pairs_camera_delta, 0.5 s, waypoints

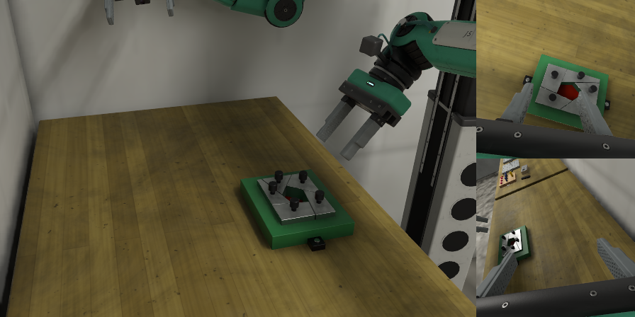R -197 -293 967, 15 84 -52, -99 15 -4, 110. L 163 -27 800, -62 78 13, -41 -45 79, 60. Camera 522, 1 -87 -49

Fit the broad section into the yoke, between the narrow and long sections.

done
